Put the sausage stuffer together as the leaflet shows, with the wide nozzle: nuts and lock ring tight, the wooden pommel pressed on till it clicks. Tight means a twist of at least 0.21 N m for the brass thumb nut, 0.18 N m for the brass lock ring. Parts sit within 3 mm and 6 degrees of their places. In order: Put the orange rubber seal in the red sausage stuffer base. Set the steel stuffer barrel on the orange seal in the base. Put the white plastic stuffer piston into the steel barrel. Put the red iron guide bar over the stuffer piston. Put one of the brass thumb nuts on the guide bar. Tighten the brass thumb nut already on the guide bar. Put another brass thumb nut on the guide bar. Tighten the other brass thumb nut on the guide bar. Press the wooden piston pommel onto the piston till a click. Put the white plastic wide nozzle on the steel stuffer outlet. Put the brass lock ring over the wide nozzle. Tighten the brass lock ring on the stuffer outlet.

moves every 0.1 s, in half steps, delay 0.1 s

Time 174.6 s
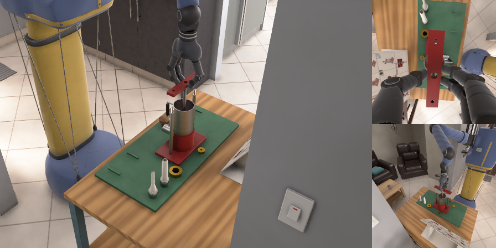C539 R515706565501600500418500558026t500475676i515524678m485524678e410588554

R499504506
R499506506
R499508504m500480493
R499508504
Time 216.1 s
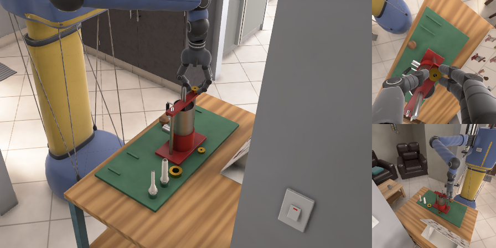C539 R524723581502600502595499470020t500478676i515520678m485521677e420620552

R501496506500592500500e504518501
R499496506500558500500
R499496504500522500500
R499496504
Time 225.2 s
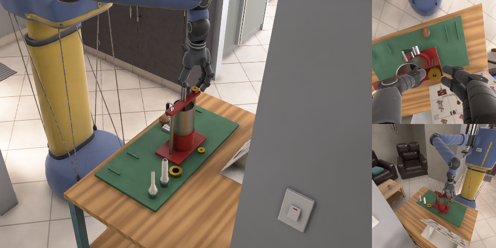C539 R525723580501600503583498556038t500469676i515530678m485529678e421613553

hold
R499488504t500497500i500503500m500503500e507492505
R502478502500498500500e505478507
R504464503500490500500m500503500e506472509
R506458499500478500500
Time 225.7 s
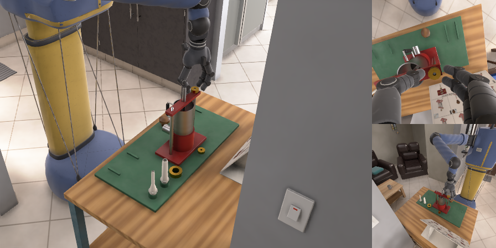C539 R525720580501600503582498558043t500467676i515532678m485532678e421608554

R515456495498456500500
R520464490498434502500
R527472485498418502500e529468528
R530480483496412499500e533466531
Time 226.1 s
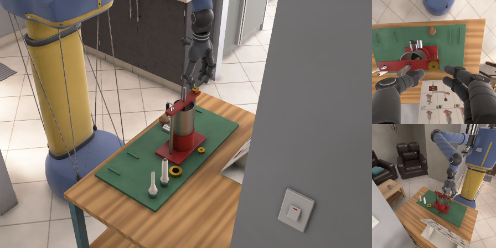C539 R528712578500600502555498584044t500466676i515533678m485533678e425601558

R528488481496408499500e529472528
R526492479498406500500e529478528
R521500476498406500500e526482525
R519504475498408500500
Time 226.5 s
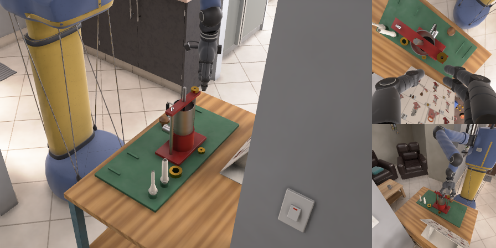C539 R534711573499600501490499600044t500466676i515533678m485533678e430595564

R517508473498406500500
R517510473500406500500
R518512471500404498500e528488526
R515518472500402498500
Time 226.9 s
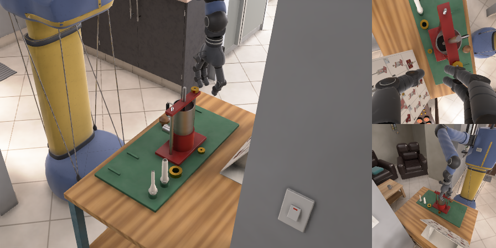C539 R538713566499600500429499570044t500466676i515533678m485533678e434591568

R513520476502402498500
R506528479502402500500
R501534482504400501500
R498544487506398501500
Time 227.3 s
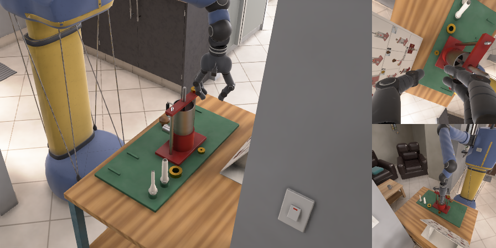C539 R541719561499600502400499505044t500466676i515533678m485533678e439590573

R498548487508396502500e538510534
R496552489507398503500e545516539
R496552491506404501500e539530528
R493564495504418501500e528560505
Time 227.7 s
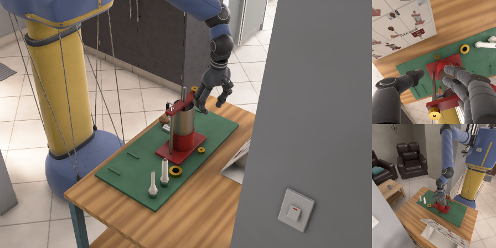C539 R540730558494600505424499435044t500466676i515533678m485533678e447592580

R489580494504436501500e521590488
R486596497502456500500e512604478
R485606501500474500500e507616475
R487606506498486500500e503624476
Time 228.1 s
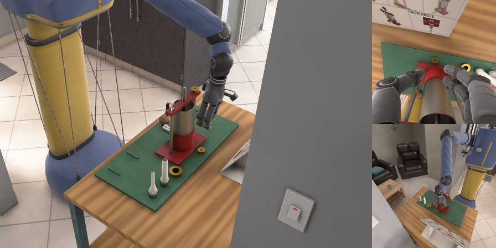C539 R539746556492600505456501410044t500466676i515533678m485533678e448604577

R488594508498492500500e499618482
R488580510e498604489
R492564509e505584495
R495546507
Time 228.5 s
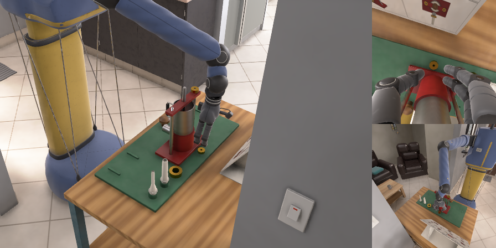C539 R536767557491600504463500407044t500466676i515533678m485533678e447626572

R495530505
R497514506
R497504504
hold
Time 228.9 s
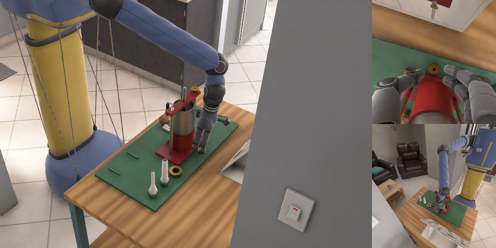C539 R536775558491600504462500407044t500466676i515533678m485533678e447633572

hold
hold
R499506506500498500500
R498516508
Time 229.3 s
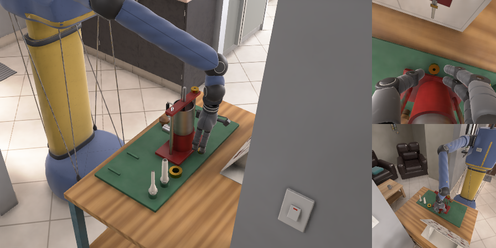C539 R536775557491600504463500407044t500466676i515533678m485533678e447634572

R498526508
R499528504
R499524504
R499514504500500498500
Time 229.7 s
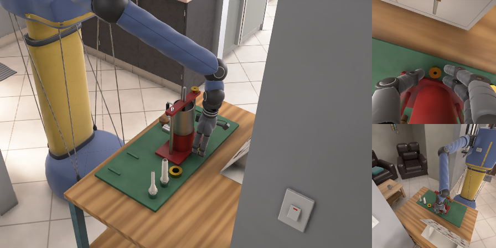C539 R536782558491600504463500407044t500466676i515533678m485533678e449638573

R497504504
R498498502500500500500
Ri500500501
hold
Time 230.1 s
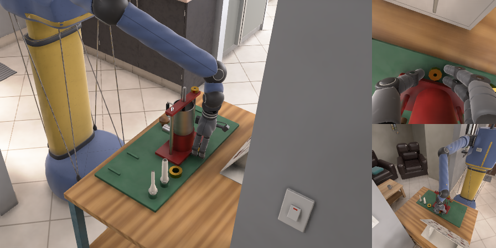C539 R536782558492600504463501407044t500466676i515532678m485533678e448639573

Rt500503500i500497500m500496500
R497498504t500511500i500489500m500488500
Rt500504500i500497500m500497500
Rt500506499i500494499m500495499
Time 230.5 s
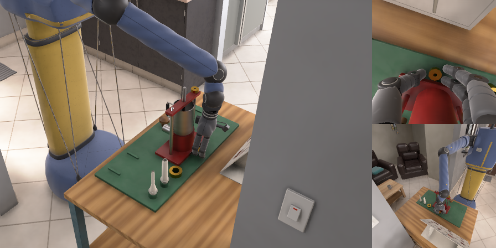C539 R535782558492600504463501407031t500473676i515528678m485525678e448639573

Rt500514495i500486496m500489496
Rt500523491i500479494m500481494
Rt500521491i500482494m500483494
Rt500521491i500482494m500483494
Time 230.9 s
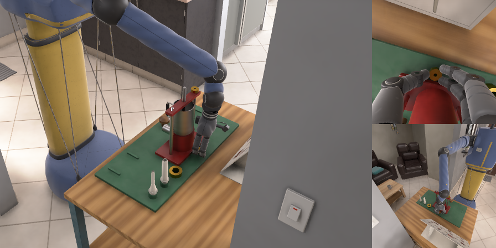C539 R535783558491600504463501407020t500479674i515522677m485521676e448639573

hold
Rt500520492m500484495
Ri500483494
hold
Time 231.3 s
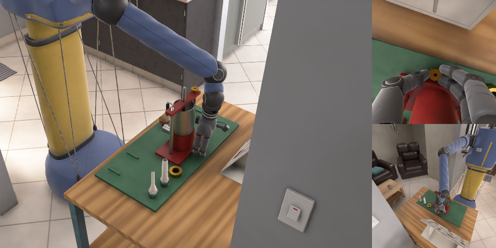C539 R535783558492600504463501407020t500479674i515522677m485521677e448639573

Rt500518493i500484495m500485495
Rt500517493i500485495m500486495
R500488502t500516494m500487495
R500478502i500486495m500487496
R500458498m500488496
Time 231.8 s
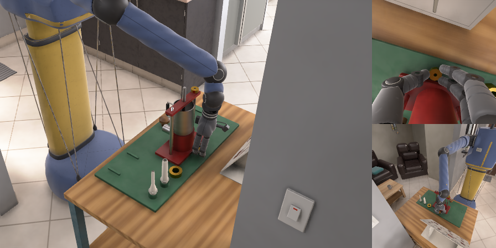C539 R536781558492600504463501407020t500479675i515522677m485521677e448638573

R499438494t500515494
R497410485i500487496
R492394480500498500500
R483380474500496500500
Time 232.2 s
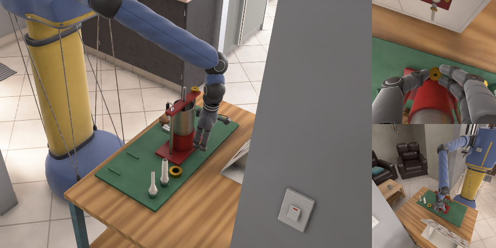C539 R535767555492600504463501407021t500479675i515522677m485521677e444626569

R474376475502494502500
R466374473502492502500t500514495m500489496
R462378474502490502500
R458380476500490502500
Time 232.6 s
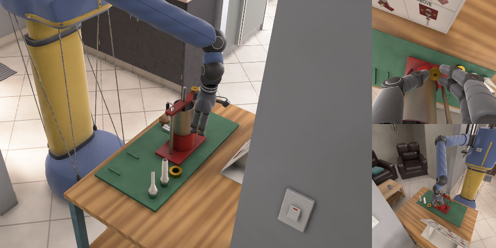C539 R530742550492600504468501405021t500478675i515522677m485521677e435607564

R455386479500490502500t500514495i500488496
R443396487502492502500
R431414497502494502500
R424440512
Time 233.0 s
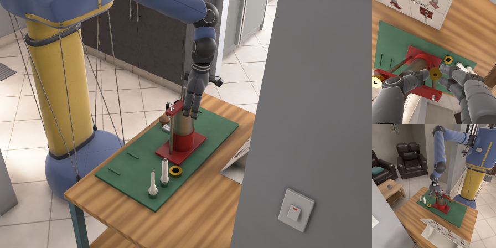C539 R519720545492600503474501403021t500478675i515522677m485521677e421591559

R426466525t500513495i500489496m500490497
R440494527
R461510525
R478516518
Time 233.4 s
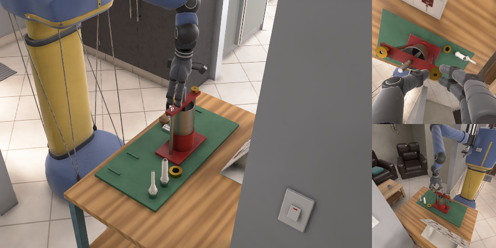C539 R505714549492600503475501403021t500478675i515522677m485521677e410587554

R492512511
R497504506t500512496
Rm500491497
R497496504
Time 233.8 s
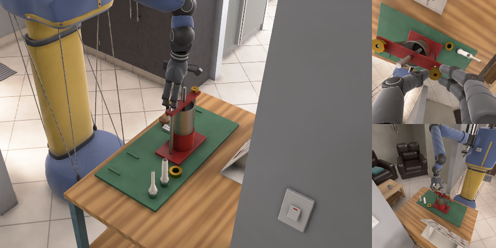C539 R504717551491600503475501403021t500478675i515522677m485521677e409588553

hold
hold
R502500502
R502502502
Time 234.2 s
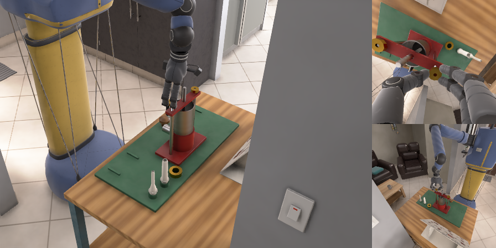C539 R503717551491600503475501403021t500478675i515522677m485521677e409588553

R502506502
R502508502
R500510502t500511496i500490497m500492497
R499510504
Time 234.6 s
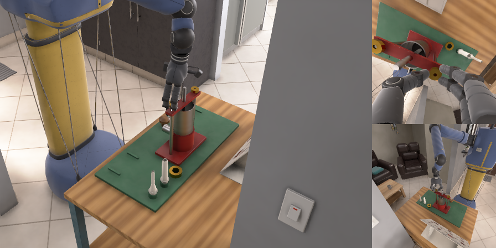C539 R504719550491600503475501403021t500478675i515522677m485521677e410590553

R499508504
R499504504
R497500504t500513495i500489496m500490497
hold
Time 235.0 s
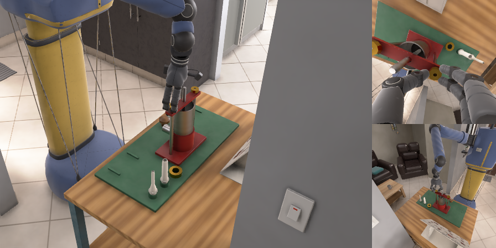C539 R504721550491600503475501403021t500478675i515522677m485521677e410591553

hold
R500498502500544500500t500518493i500485495m500487496
R500498500500588500500t500519492m500486495
R498500500500604500500i500484495
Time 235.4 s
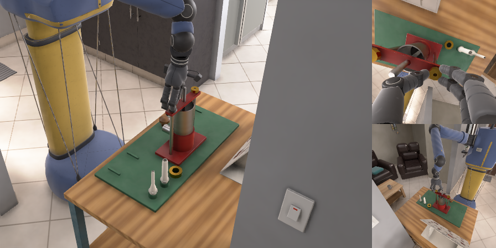C539 R504721550492600506447501415020t500478675i515521677m485520677e408594550

R498500500500602500500t500519493i500485495
R498498502500602500500e472542476
R498500502500600500500
R498500502500600500500t500518493i500486495m500488496
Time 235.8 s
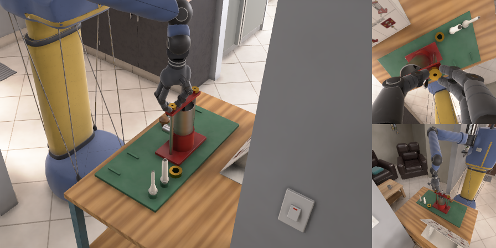C539 R504721550498600510403500474020t500478676i515521677m485520677e401602545

R498498502500598500500
R498500502500600500500t500517493e471532482
R497500504500598498500
R497498504500596498500
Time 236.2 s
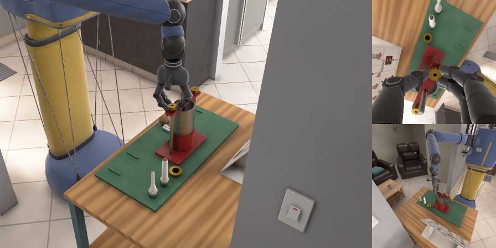C539 R504721549505599509410500544020t500478675i515521677m485520677e394608541

R497500504500594500500
R497500504500594500500
R497498504500596500500t500516494i500487496m500489496e489522494
R497498504500594500500
